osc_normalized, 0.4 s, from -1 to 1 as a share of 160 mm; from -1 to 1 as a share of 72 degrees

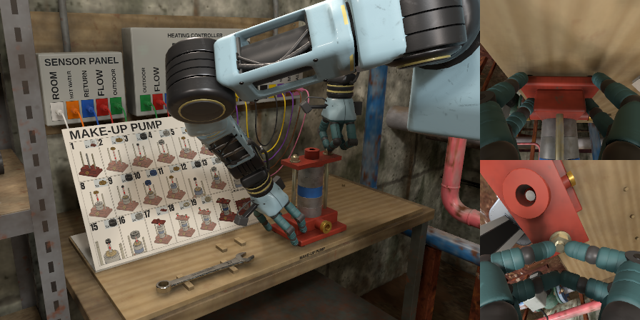R 351 -121 197, 0 0 -100, 74 -67 0, 8, tips 19 -12 109, 19 12 109, -19 6 107, -19 -6 107. L 394 15 43, -12 -53 -84, 97 -23 0, 73, tips 19 45 131, 19 -45 131, -19 -37 132, -19 37 133. Base. Camera -110 757 464, 63 -73 -28, -76 -65 0

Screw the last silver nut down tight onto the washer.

[-0.016, 0.107, 0.004, -0.002, -0.003, -0.712, 1.00, 0.000, 0.007, -0.007, 0.000, -0.006, -0.006, 0.000, -0.008, -0.008, 0.000, 0.008, -0.002, 0.000, 0.000, 0.000, 0.000, 0.000, 0.000, -0.31, 0.000, 0.000, 0.000, 0.000, 0.000, 0.000, 0.000, 0.000, 0.000, 0.000, 0.000, 0.000, 0.000, 0.000, 0.000]
